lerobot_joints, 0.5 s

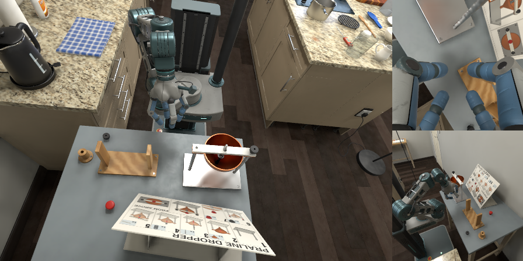R joints 45 -72 -58 135 21 77 76, 354 -79 208, 41 12 -90, 33 -94 2, 47, tips 0 -33 157, 33 0 158, 0 33 158, -33 0 158. Torso joints 544. Base. Camera 778 -69 846, -51 12 -85, 0 99 14
{"j1.pos": 44.7, "j2.pos": -72.5, "j3.pos": -57.5, "j4.pos": 134.5, "j5.pos": 21.5, "j6.pos": 77.2, "j7.pos": 76.4, "grip.pos": 29, "thumb_x.pos": 0.0, "thumb_y.pos": -33.1, "thumb_z.pos": 157.4, "index_x.pos": 33.1, "index_y.pos": 0.0, "index_z.pos": 157.8, "middle_x.pos": 0.0, "middle_y.pos": 32.8, "middle_z.pos": 157.6, "ring_x.pos": -33.1, "ring_y.pos": 0.0, "ring_z.pos": 157.5, "t1.pos": 543.8, "forward.pos": 0.0, "left.pos": 0.0, "turn_left.pos": 0.0}

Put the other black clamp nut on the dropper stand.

{"j1.pos": 72.7, "j2.pos": -74.5, "j3.pos": -50.1, "j4.pos": 143.9, "j5.pos": 10.5, "j6.pos": 59.1, "j7.pos": 47.5, "grip.pos": 29, "thumb_x.pos": 0.0, "thumb_y.pos": -33.5, "thumb_z.pos": 157.3, "index_x.pos": 33.2, "index_y.pos": 0.0, "index_z.pos": 157.7, "middle_x.pos": 0.0, "middle_y.pos": 32.6, "middle_z.pos": 157.6, "ring_x.pos": -33.4, "ring_y.pos": 0.0, "ring_z.pos": 157.5, "t1.pos": 544.8, "forward.pos": 0.1, "left.pos": 0.0, "turn_left.pos": 0.0}
